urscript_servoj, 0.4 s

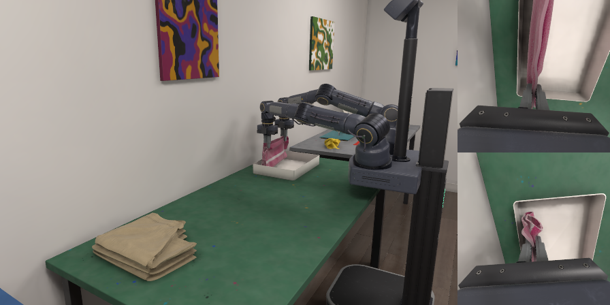R joints -19 76 -69 45 -133 -77 70, 662 -238 954, 0 0 -100, -100 2 0, 8. L joints -16 89 45 14 116 -91 -64, 667 -24 954, 0 0 -100, -100 1 0, 7. Torso joints 585. Base. Camera -241 1752 1416, 54 -81 -24, -84 -55 -2
servoj([-0.3242, 1.3340, -1.2041, 0.7931, -2.3243, -1.3475, 1.2302]) # right
rq_move(238) # right
servoj([-0.2796, 1.5480, 0.7865, 0.2362, 2.0247, -1.5812, -1.1148]) # left
rq_move(239) # left
set_torso([0.585])
set_base([0.000, 0.000, 0.0000])

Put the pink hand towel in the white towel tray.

servoj([-0.3436, 1.3436, -1.1977, 0.8599, -2.3143, -1.3003, 1.2035]) # right
rq_move(243) # right
servoj([-0.2045, 1.5031, 0.7919, 0.4310, 2.0256, -1.5188, -1.0340]) # left
rq_move(241) # left
set_base([0.000, 0.000, -0.0001])
